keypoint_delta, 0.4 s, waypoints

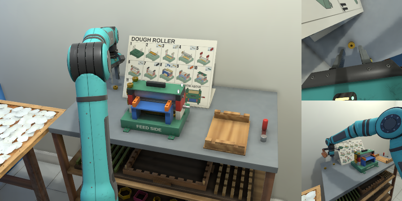R -221 678 1394, 0 100 -1, -55 -1 -83, 41. Base. Camera 737, -3 50 86, 100 5 0

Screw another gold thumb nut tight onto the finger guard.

R501543499499500503499501503
